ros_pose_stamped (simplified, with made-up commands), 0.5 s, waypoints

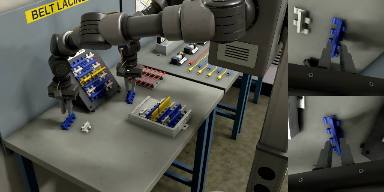R 535 24 48, 0 0 -100, 91 41 0, 18. L 647 316 59, 0 0 -100, 94 34 0, 18. Base. Camera -181 1057 815, 44 -71 -54, -85 -53 0
right_pose: {position: {x: 0.5350, y: 0.0238, z: 0.0484}, orientation: {x: -0.542, y: -0.840, z: 0.000, w: 0.001}}
right_gripper: {position: 0.0178}
left_pose: {position: {x: 0.6467, y: 0.3163, z: 0.0594}, orientation: {x: -0.574, y: -0.819, z: 0.000, w: 0.001}}
left_gripper: {position: 0.0178}
base: {forward: 0.0000, left: 0.0000, turn_left: 0.000}

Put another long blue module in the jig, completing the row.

right_pose: {position: {x: 0.5357, y: 0.0240, z: 0.0271}, orientation: {x: -0.544, y: -0.839, z: 0.000, w: 0.001}}
left_pose: {position: {x: 0.6468, y: 0.3164, z: 0.0592}, orientation: {x: -0.574, y: -0.819, z: 0.001, w: 0.001}}
